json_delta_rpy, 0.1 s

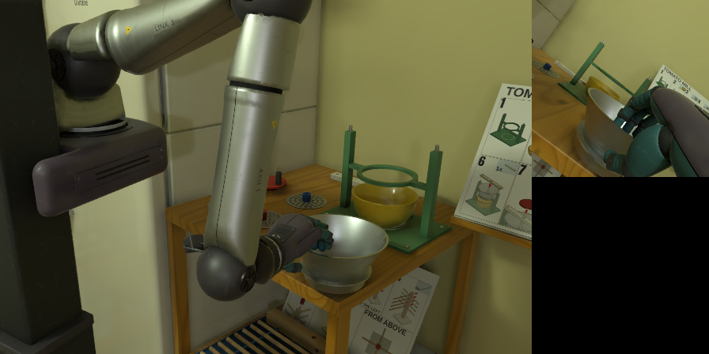R 206 -326 76, 67 -5 -74, 74 -6 67, 30, tips 15 24 124, 21 69 125, 4 70 125, -13 70 121, -27 72 110. Base. Camera -482 -649 483, 82 47 -33, 50 -86 1

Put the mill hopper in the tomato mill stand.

{"arm": {"position": {"x": 2.0, "y": 0.2, "z": -4.3}, "grip": 0.32}}
